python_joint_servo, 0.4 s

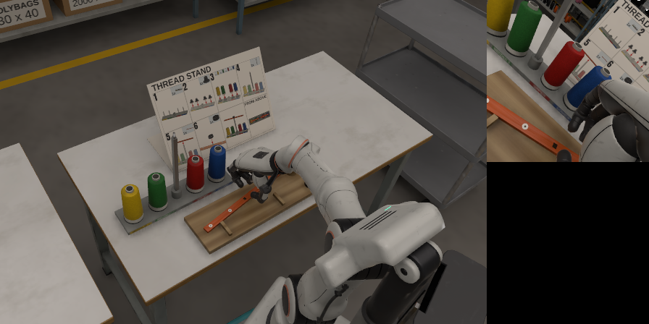R joints 49 -18 138 30 43 -81, 393 -227 815, 0 0 -100, 99 -14 0, 17, tips 24 39 155, 24 94 156, 9 61 105, -14 57 94, -30 55 85. Torso joints 312. Base. Camera -15 523 1890, 34 -58 -74, -81 -58 8
arm.servo_j([0.858, -0.312, 2.416, 0.521, 0.751, -1.406])
arm.gripper.move(0.017)
arm.move_thumb(0.024, 0.039, 0.155)
arm.move_index(0.024, 0.094, 0.156)
arm.move_middle(0.009, 0.061, 0.105)
arm.move_ring(-0.014, 0.057, 0.094)
arm.move_little(-0.030, 0.055, 0.085)
torso.move(0.312)
base.move(0.000, 0.000, 0.000)

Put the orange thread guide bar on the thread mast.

arm.servo_j([0.856, -0.250, 2.469, 0.664, 0.652, -1.518])
arm.gripper.move(0.018)
arm.move_index(0.024, 0.094, 0.157)
arm.move_little(-0.029, 0.055, 0.085)
